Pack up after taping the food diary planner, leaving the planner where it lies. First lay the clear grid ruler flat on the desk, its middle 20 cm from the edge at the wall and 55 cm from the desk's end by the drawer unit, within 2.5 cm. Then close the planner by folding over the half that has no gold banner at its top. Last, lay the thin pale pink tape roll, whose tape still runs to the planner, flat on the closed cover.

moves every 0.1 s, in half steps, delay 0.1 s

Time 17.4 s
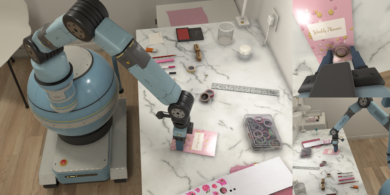C547 R515787450500600500478500402054e441650479

R497454501500500500540
R492424503
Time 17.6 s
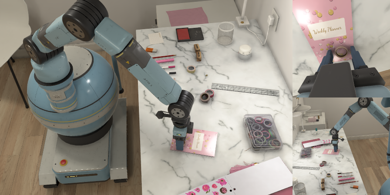C547 R515784450500600500478500402054e439648480

R485402504
R475392507
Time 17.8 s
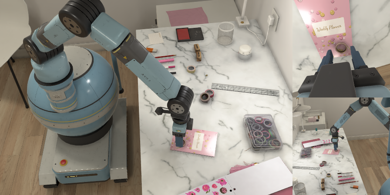C547 R514775451500600500478500402063e435642483

R470396509
R473418508
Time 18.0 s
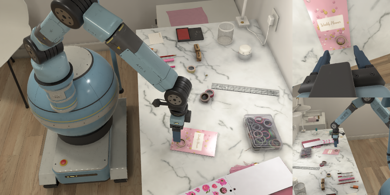C547 R512764451500600500478500402081e429635486

R481444505
R490472502
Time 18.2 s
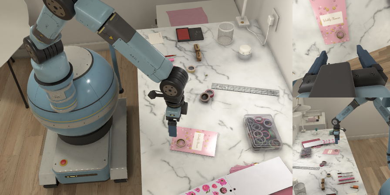C547 R509756452500600500478500402094e425632488

R497488501
hold
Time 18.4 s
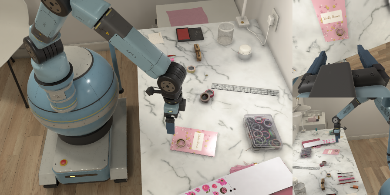C547 R508754452500600500478500402094e425631488

hold
hold
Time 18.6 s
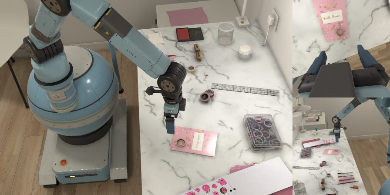C547 R508754452500600500478500402094e425631488

hold
hold
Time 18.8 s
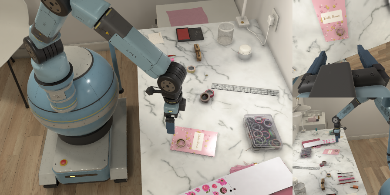C547 R508754452500600500478500402094e425631488

hold
hold
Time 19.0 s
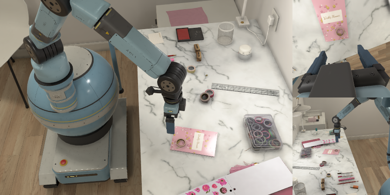C547 R508754452500600500478500402094e425631488

hold
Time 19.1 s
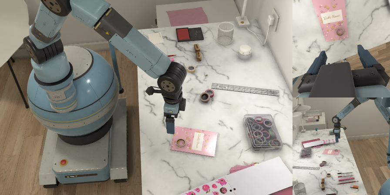C547 R508754452500600500478500402094e425631488

hold
hold
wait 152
done
